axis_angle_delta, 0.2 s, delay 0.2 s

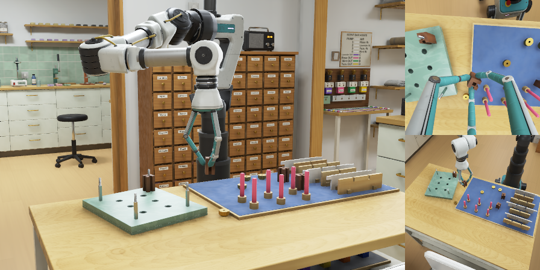R 477 -389 873, 1 2 -100, 60 80 2, 17, tips 0 -13 197, 15 6 199, -14 5 198. Base. Camera 1464 -1134 1145, -80 58 -16, 59 81 0

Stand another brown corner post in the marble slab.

position: -4.8 -11.3 2.1; rotation: 0.09 0.01 1.00 14.5; gripper: 0.2; thumb: 0.0 0.4 -0.1; index: -1.5 -0.6 -0.5; middle: 1.3 -0.4 -0.4
base: 0.0 0.0 0.0
